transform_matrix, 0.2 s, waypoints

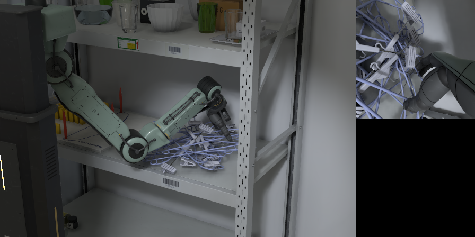R 638 -364 88, 22 -42 -88, 81 58 -7, 79, tips 19 4 149, 31 103 150, 9 104 150, -13 51 68. Base. Camera -1274 -1101 901, 84 41 -35, 44 -90 -1
matrix: -0.538 0.813 0.221 0.638 0.701 0.577 -0.418 -0.364 -0.468 -0.070 -0.881 0.088; gripper: 0.079; thumb: 0.019 0.004 0.149; index: 0.031 0.103 0.150; middle: 0.009 0.104 0.150; ring: -0.013 0.051 0.068
base: 0.000 0.000 0.000

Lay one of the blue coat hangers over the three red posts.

matrix: -0.531 0.819 0.218 0.644 0.705 0.569 -0.423 -0.367 -0.471 -0.071 -0.880 0.092; gripper: 0.065; thumb: 0.021 0.028 0.148; index: 0.029 0.093 0.150; middle: 0.008 0.091 0.148
base: -0.001 0.000 0.000
